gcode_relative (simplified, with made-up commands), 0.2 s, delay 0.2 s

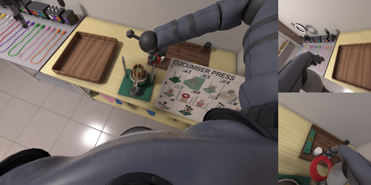R 507 -183 160, 0 -1 -100, 68 -73 0, 66, tips 15 6 125, 23 87 125, 6 88 125, -10 42 56, -22 41 51. L 552 269 429, 0 0 -100, -97 -26 0, 96, tips 15 12 123, 21 -106 124, 4 -106 125, -13 -107 122, -28 -104 102. Base. Head -12 66. Camera 108 -12 656, 40 -8 -91, -21 -98 0

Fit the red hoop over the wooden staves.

T1 G91 G1 X-15.1 Y33.0 Z2.1 A-0.3 B0.2 C3.6 S51.5
